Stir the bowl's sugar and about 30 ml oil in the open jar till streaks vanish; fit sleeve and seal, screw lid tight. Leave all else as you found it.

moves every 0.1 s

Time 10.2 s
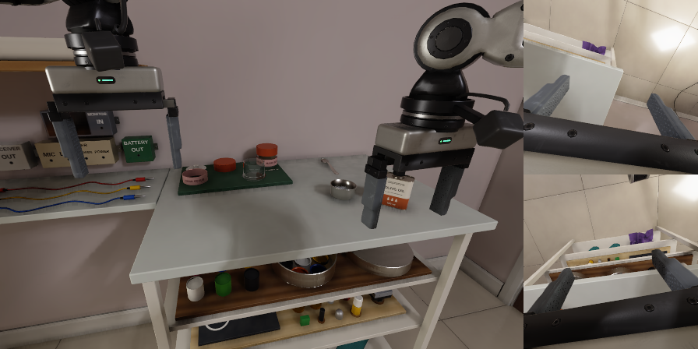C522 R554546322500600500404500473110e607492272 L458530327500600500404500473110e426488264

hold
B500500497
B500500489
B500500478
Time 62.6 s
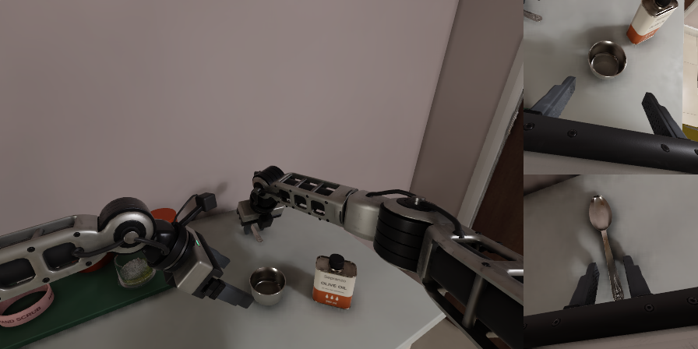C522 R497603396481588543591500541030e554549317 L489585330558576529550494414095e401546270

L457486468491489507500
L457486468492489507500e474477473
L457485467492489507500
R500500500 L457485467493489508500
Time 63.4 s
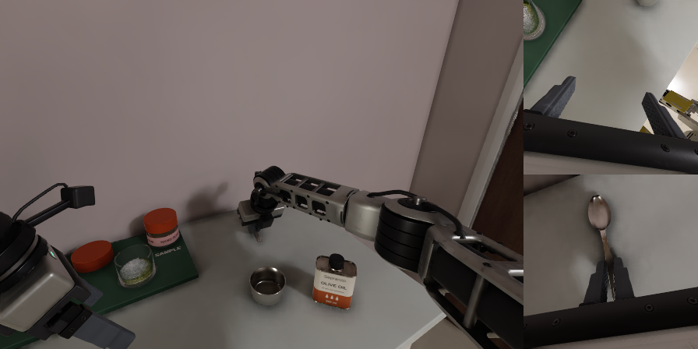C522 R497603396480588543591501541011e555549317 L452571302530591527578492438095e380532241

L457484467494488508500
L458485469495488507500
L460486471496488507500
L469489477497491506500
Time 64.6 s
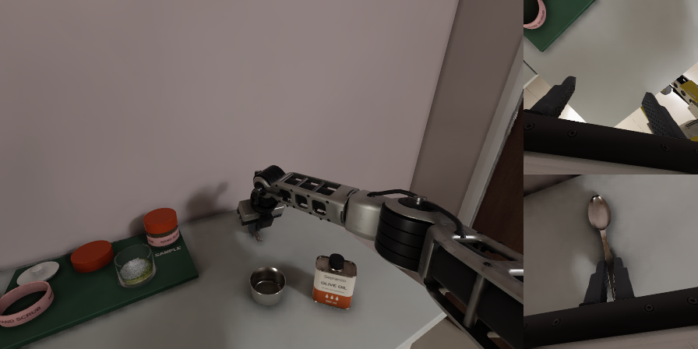C522 R497602396480588543591501540011e555548317 L428562284511597524591500459095e375530220

R498477499495504503500
R495468496491510506500
R487464490485518510500
R478466483480524514500
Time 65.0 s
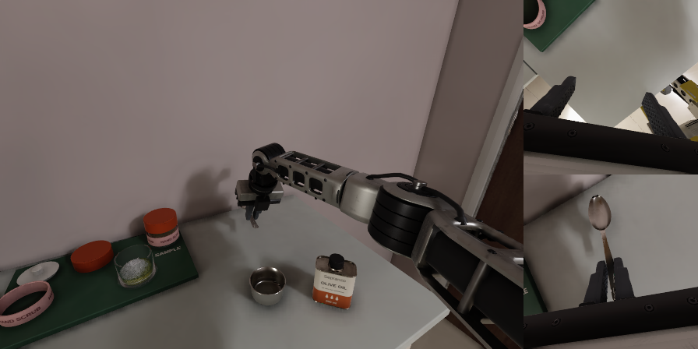C522 R495590394478591534596514525011e550542318 L428562284511597524591500459095e375530220

R468470476477527516500
R462473472476528517500
R459474470476528517500
R458474471476528518500
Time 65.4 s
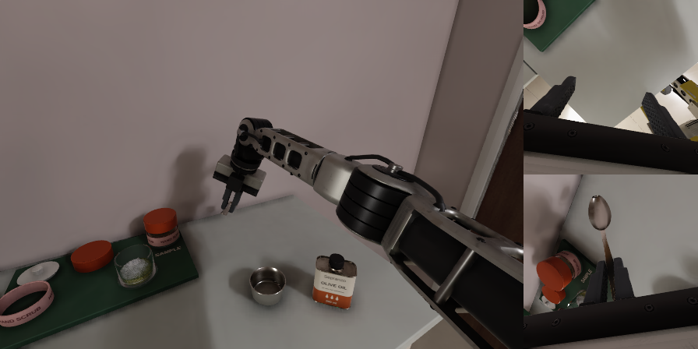C522 R479577382464592512589538476011e539536316 L428562284511597524591500459095e375530221

R458474472476528518500
R459473473476528517500
R458473472475528517500
R457475473475528518500
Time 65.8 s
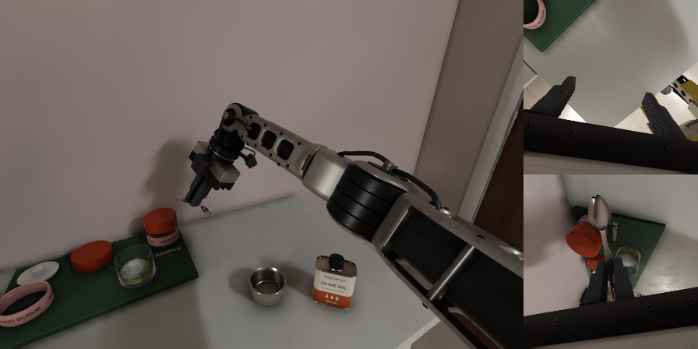C522 R460565370443582500557540428011e537536315 L428562284511597524591500459095e375530221

R457480474476529518500
R457485473476529517500
R457490473476527517500
R459495476478525516500
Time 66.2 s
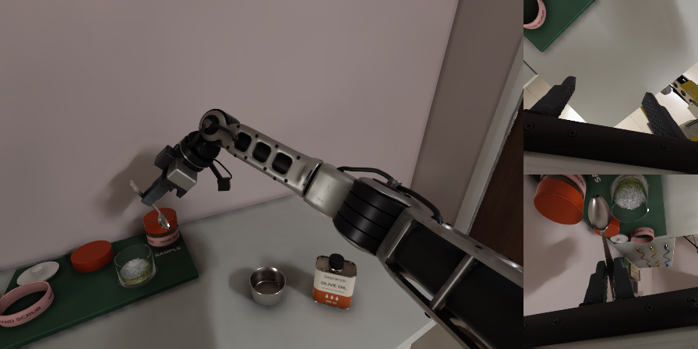C522 R441558358423564502512518402011e540542316 L428562284511597524591500459095e375530221

R469498481483519512500
R480498488489513508500
R491500495494506504500
R497500498
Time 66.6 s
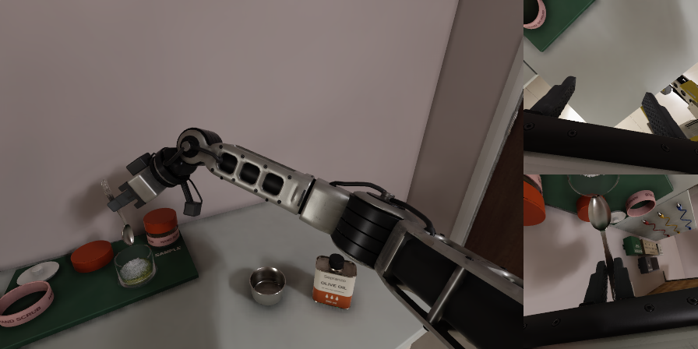C522 R431557352417554508490500400011e539546316 L428562284511597524591500459095e375530221

hold
R501500500500500500500
hold
R500501501
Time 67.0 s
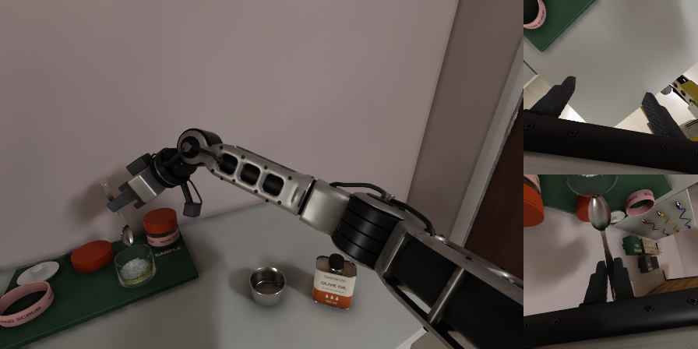C522 R432557352416554508490499400011e539546316 L428562284511597524591500459095e375530220

R500506500
R500514500500501500500
R501524501
R501531501
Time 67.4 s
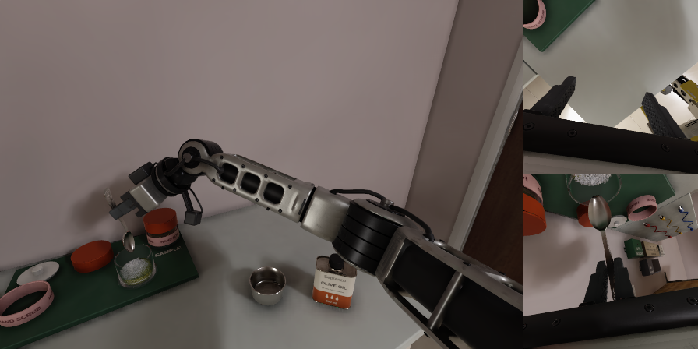C522 R432563352416554509489499401011e540549315 L428562284511597524591500459095e375530220

R500531500499500500500
R500526500
R500517500
R501509499
